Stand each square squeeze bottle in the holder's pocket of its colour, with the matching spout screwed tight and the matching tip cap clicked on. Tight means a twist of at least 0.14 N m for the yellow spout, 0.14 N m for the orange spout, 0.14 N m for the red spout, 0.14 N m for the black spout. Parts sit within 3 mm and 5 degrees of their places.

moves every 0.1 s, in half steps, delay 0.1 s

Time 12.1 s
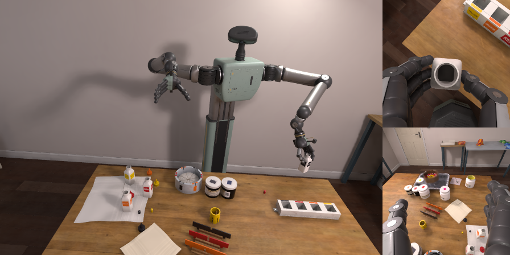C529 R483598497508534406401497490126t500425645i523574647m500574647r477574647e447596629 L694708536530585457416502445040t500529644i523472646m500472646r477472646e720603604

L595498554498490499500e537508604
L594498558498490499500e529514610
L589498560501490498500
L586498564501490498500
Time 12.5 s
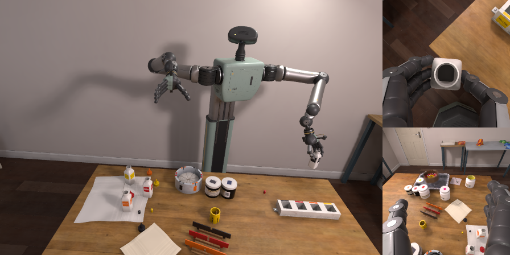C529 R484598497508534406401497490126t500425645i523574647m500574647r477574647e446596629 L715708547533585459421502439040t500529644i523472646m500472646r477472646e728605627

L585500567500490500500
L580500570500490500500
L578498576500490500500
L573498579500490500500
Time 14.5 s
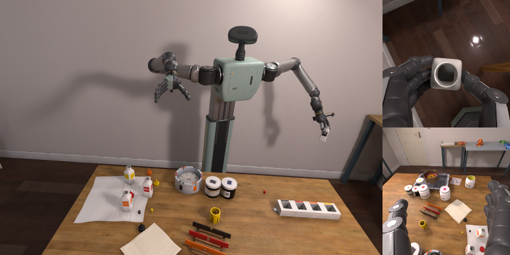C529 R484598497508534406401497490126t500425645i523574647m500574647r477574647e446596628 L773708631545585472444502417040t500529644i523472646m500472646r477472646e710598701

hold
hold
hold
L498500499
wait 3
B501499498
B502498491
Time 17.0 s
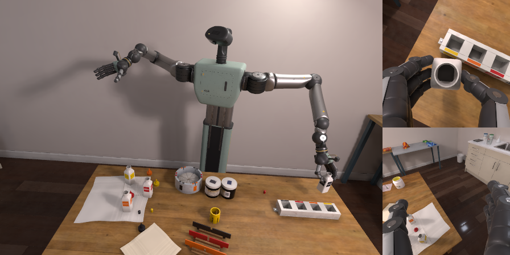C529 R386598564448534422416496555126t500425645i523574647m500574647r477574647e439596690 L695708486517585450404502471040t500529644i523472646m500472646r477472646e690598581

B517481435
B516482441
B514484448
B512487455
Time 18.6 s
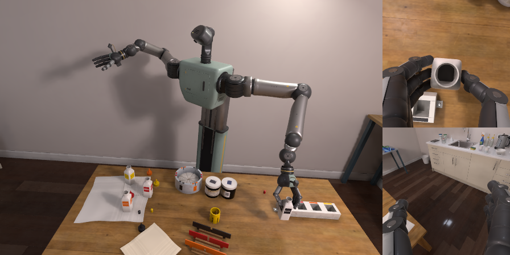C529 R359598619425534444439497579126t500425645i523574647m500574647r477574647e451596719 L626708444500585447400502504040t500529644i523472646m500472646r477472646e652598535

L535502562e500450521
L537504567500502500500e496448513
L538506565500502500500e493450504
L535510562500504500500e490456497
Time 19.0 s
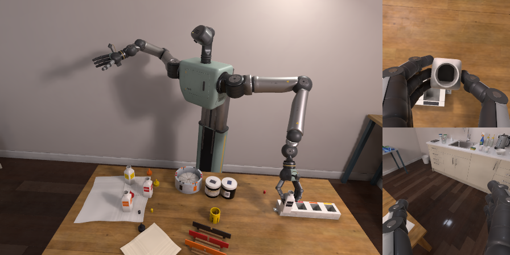C529 R359598619425534444439497579126t500425645i523574647m500574647r477574647e451596719 L634709457499585447400502505040t500529644i523472646m500472646r477472646e652588539

L532516555e489470487
L519522535e488488470
L508526515e489502464
L503518503e493506473
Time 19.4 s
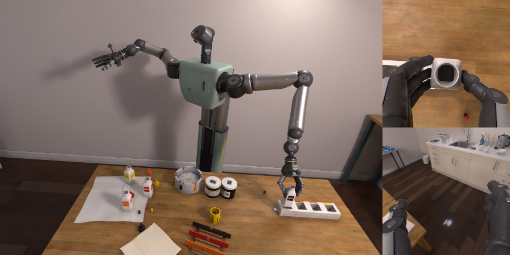C529 R359598619425534444439497579126t500425645i523574647m500574647r477574647e451596719 L640713468498585447400502507040t500529644i523472646m500472646r477472646e650582536

L500506500
hold
hold
hold
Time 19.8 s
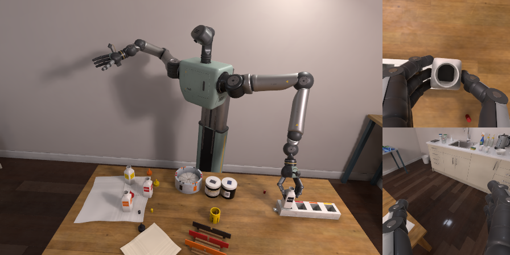C529 R359598619425534444439496579126t500425645i523574647m500574647r477574647e451596719 L641715468498585447400502507040t500529644i523472646m500472646r477472646e649582532

L503500503501498498500
L505502505502496499500
L506504508502496499500
L506504508503496497500e496496493
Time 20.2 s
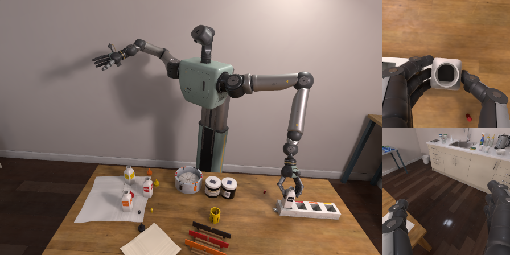C529 R359598619425534444439497579126t500425645i523574647m500574647r477574647e451596719 L641716469500585448400503505040t500529644i523472646m500472646r477472646e649582532

L504504507e492496483
L501504502e493500481
L500506500e494502484
L500510500e496506486
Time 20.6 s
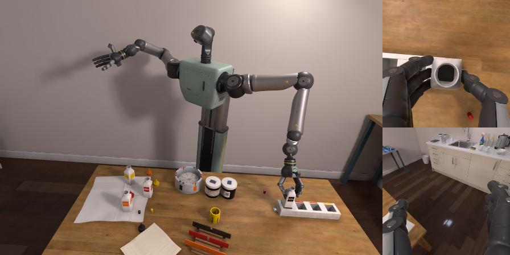C529 R359598619425534444439497579126t500425645i523574647m500574647r477574647e451596719 L642717470502586449400504503040t500529644i523472646m500472646r477472646e648582529

L500510500e497506489
L499512502e496504486
L499514504e496510484
L499498502e501496504
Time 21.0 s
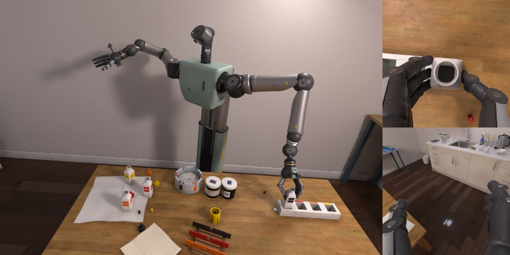C529 R359598619425534444439497579126t500425645i523574647m500574647r477574647e451596719 L642718469502586449400504503040t500529644i523471646m500472646r477472646e647583527

hold
hold
hold
hold
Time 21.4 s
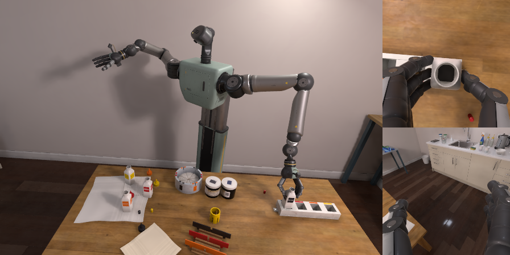C529 R359598619425534444439497579126t500425645i523574647m500574647r477574647e451596719 L642718470502586449400504503040t500529644i523472646m500472646r477472646e647582527

hold
L499500504
L499502504
L499504502
hold
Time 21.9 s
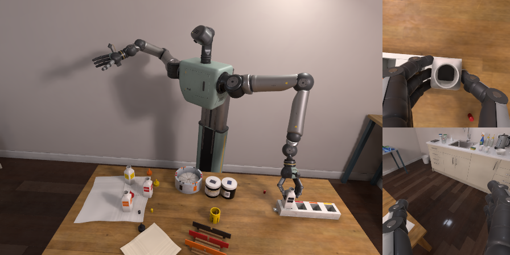C529 R359598619425534444439497579126t500425645i523574647m500574647r477574647e451596719 L642718470502586449400504503040t500529644i523472646m500472646r477472646e647583527

L500502500
L499502502
L499504502
hold
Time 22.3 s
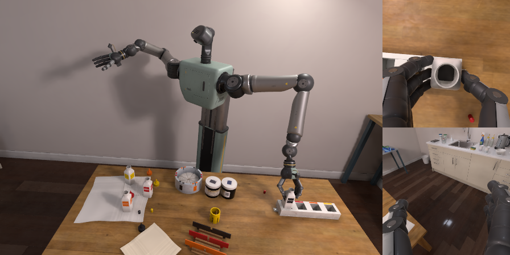C529 R359598619425534444439497579126t500425645i523574647m500574647r477574647e451596719 L642719470502586449400504503040t500529644i523472646m500472646r477472646e647583526

L501504502
L501504502
L500504500
L500504500
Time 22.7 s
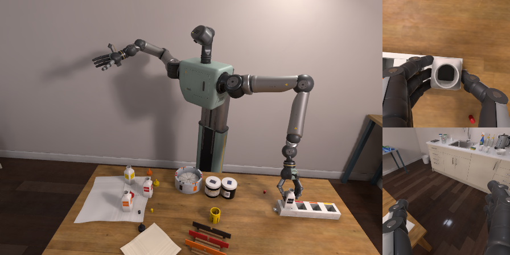C529 R359598619425534444439497579126t500425645i523574647m500574647r477574647e451596719 L642720470502586449400504503040t500529644i523472646m500472646r477472646e647584526

L499504502
L499504502
hold
L500502500
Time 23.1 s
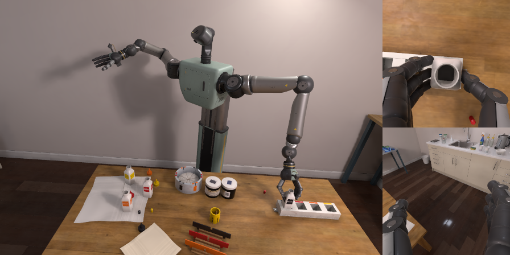C529 R359598619425534444439497579126t500425645i523574647m500574647r477574647e451596719 L642721470502586449400504503040t500529644i523472646m500472646r477472646e646585525

L500504500
L499504502
L499504502
L499504502
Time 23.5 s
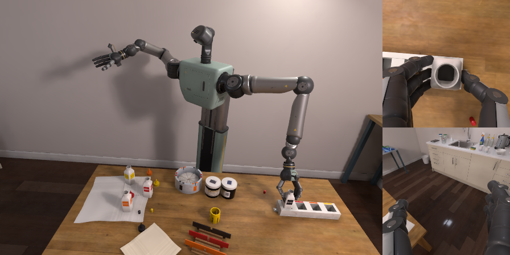C529 R359598619425534444439497579126t500425645i523574647m500574647r477574647e451596719 L642722470502586449400504503040t500529644i523472646m500472646r477472646e646586524

L499504502
L499504502
L499504502
L500504500
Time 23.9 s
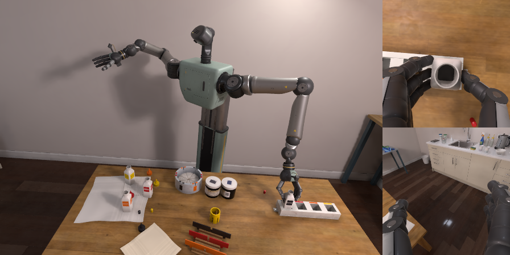C529 R359598619425534444439497579126t500425645i523574647m500574647r477574647e451596719 L642724470502586449400504503040t500529644i523472646m500472646r477472646e646587523

L500504500
hold
L499502502
L499504502
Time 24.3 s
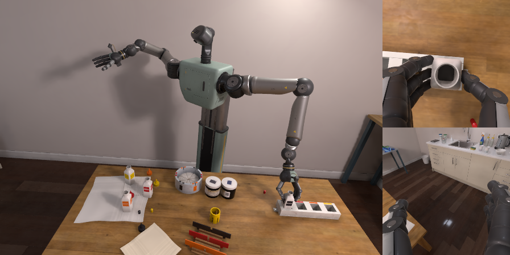C529 R359598619425534444439497579126t500425645i523574647m500574647r477574647e451596719 L642724470502586449400504503040t500529644i523472646m500472646r477472646e646588523

L500504500
L500504500
L499504502
L499504502
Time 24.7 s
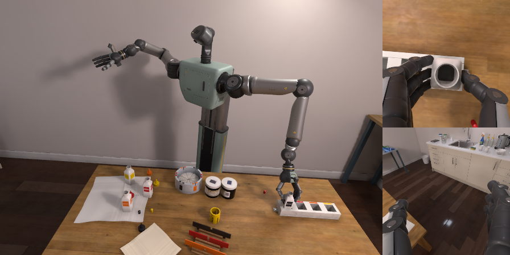C529 R359598619425534444439497579126t500425645i523574647m500574647r477574647e451596719 L642726470502586449400504503040t500529644i523472646m500472646r477472646e646589522

L499504502
L499504502
hold
L499504502
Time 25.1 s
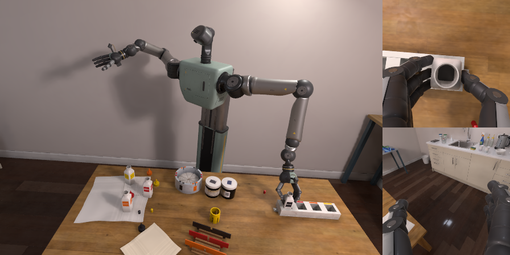C529 R359598619425534444439497579126t500425645i523574647m500574647r477574647e451596719 L642726470502586449400504503040t500529644i523472646m500472646r477472646e645590521

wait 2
L500504500
L500502500
L498500501
hold
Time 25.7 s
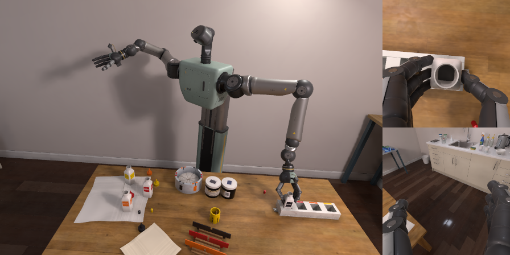C529 R359598619425534444439497579126t500425645i523574647m500574647r477574647e451596719 L642727470502586449400504503040t500529644i523472646m500472646r477472646e645590521

L499498502
L501498502
L502500501
L502502501
hold
L499504502
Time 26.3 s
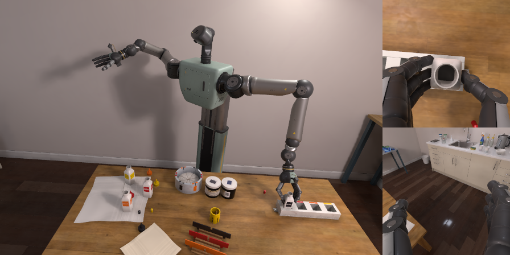C529 R359598619425534444439497579126t500425645i523574647m500574647r477574647e451596719 L642727470502586449400504503040t500529644i523472646m500472646r477472646e645590521

L502504501
hold
L499502502
L498500499
L501500498
L501498498
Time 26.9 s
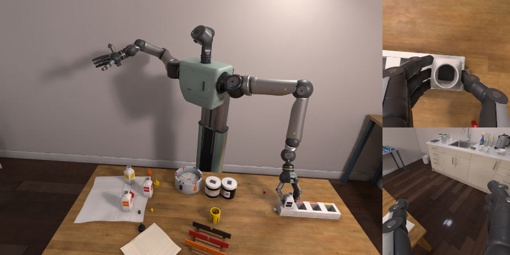C529 R359598619425534444439497579126t500425645i523574647m500574647r477574647e451596719 L642727470502586449400504503040t500529644i523472646m500472646r477472646e645590521

L496498499
hold
L499502502
hold
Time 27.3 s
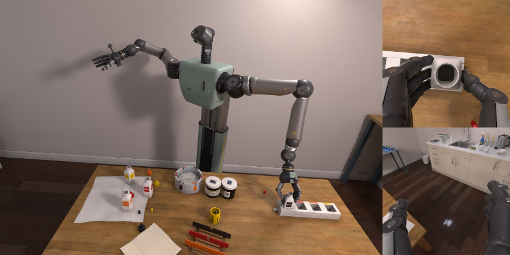C529 R359598619425534444439497579126t500425645i523574647m500574647r477574647e451596719 L642726470502586449400504503040t500529644i523472646m500472646r477472646e645589521

L498502501
L498504499
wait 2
L496502501
L496500501
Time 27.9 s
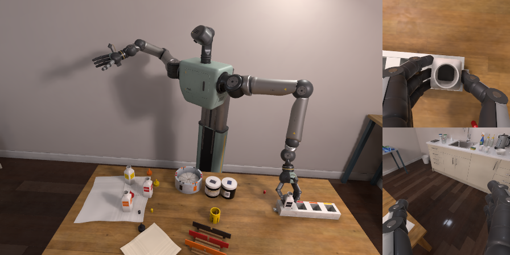C529 R359598619425534444439497579126t500425645i523574647m500574647r477574647e451596719 L642727470502586449400504503040t500529644i523472646m500472646r477472646e645590521

L496500501
L497498503t500486496m500510498r500510498
L496498505
L497500503
L497502503
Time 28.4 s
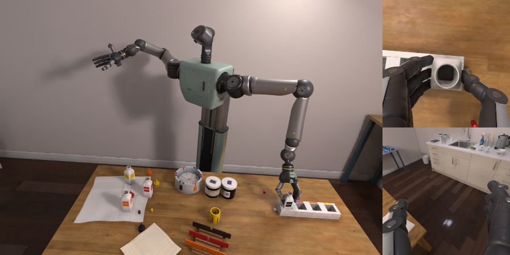C529 R359598619425534444439497579126t500425645i523574647m500574647r477574647e451596719 L642726470502586449400505503040t500529644i523472646m500472646r477472647e645589521

L498504501
L498506501
hold
L499506502
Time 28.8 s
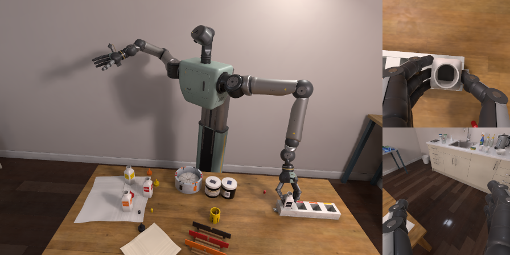C529 R359598619425534444439497579126t500425645i523574647m500574647r477574647e451596719 L642727470502586449400505503040t500529644i523472646m500472646r477472647e645590521

hold
hold
L499502504
L500502506
L500502506
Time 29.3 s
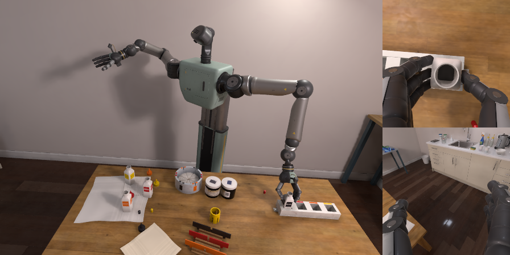C529 R359598619425534444439497579126t500425645i523574647m500574647r477574647e451596719 L642727470502586449400504503040t500529644i523472646m500472646r477472647e645590521

L501498504
L501500502
L501502502
hold
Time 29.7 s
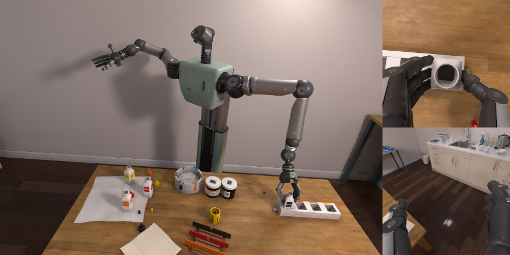C529 R359598619425534444439497579126t500425645i523574647m500574647r477574647e451596719 L642727470502586449400504503040t500529644i523472646m500472646r477472647e645589521

L501504502
hold
L501504504
hold
L501504502
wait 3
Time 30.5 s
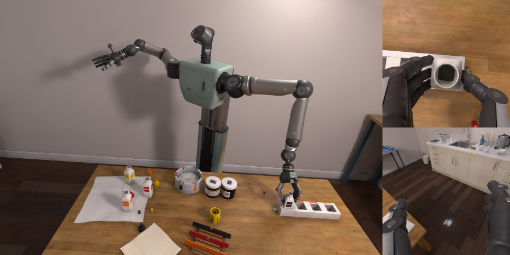C529 R359598619425534444439497579126t500425645i523574647m500574647r477574647e451596719 L642727470502586449400504503040t500529644i523472646m500472646r477472647e645590520

hold
L504500501
L504502501
hold
L502504501
hold
L502506501
L502504499
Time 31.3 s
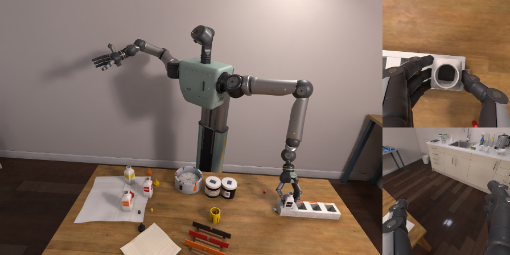C529 R359598619425534444439497579126t500425645i523574647m500574647r477574647e451596719 L643727470502586449400504503040t500529644i523472646m500472646r477472647e645590520

L501502498
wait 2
L502504501
hold
L501504498
L499502496
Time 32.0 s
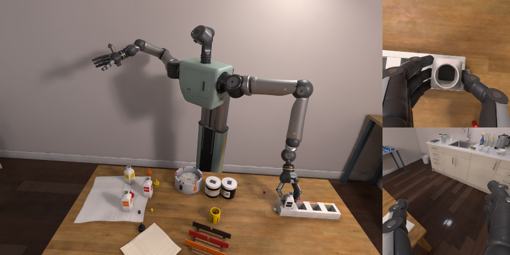C529 R359598619425534444439497579126t500425645i523574647m500574647r477574647e451596719 L643727470502586449400504503040t500529644i523472646m500472646r477472647e645590520

L499500496
L499500496
L497498497
L495500496
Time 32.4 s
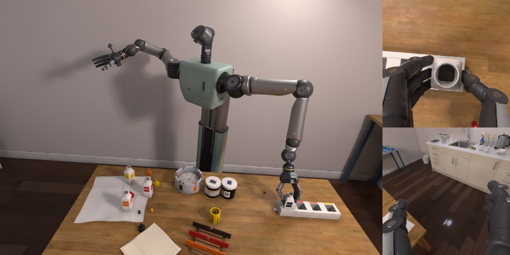C529 R359598619425534444439497579126t500425645i523574647m500574647r477574647e451596719 L642726470502586449400504503040t500529644i523472646m500472646r477472647e645589520

L497500497
L496496501
L494498500
L494502500
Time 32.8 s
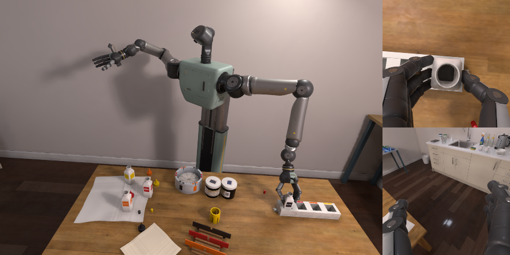C529 R359598619425534444439497579126t500425645i523574647m500574647r477574647e451596719 L642726470502586449400504503040t500529644i523472646m500472646r477472647e645589521

L496504501
L496504501
L496506499
hold
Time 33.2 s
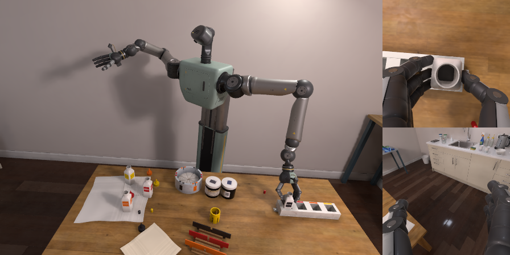C529 R359598619425534444439497579126t500425645i523574647m500574647r477574647e451596719 L642727470502586449400505503040t500529644i523472646m500472646r477472647e645589520

L498506499
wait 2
L496504499
L494502500
L491502502
L491500502
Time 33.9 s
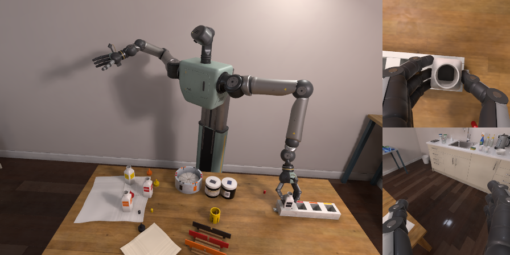C529 R359598619425534444439497579126t500425645i523574647m500574647r477574647e451596719 L642727470502586449400505503040t500529644i523472646m500472646r477472647e645590520

L493498502
L497500503
L498502501
L498502501
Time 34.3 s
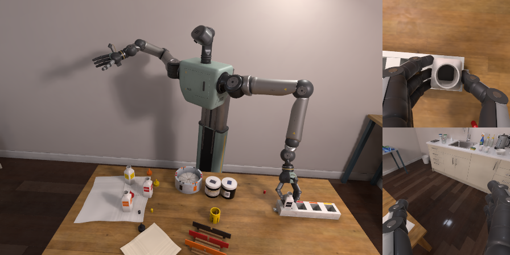C529 R359598619425534444439497579126t500425645i523574647m500574647r477574647e451596719 L642726470502586449400505503040t500529644i523472646m500472646r477472647e645589520

L498504501
hold
L495504503
L495504505
L495502505
L497502503
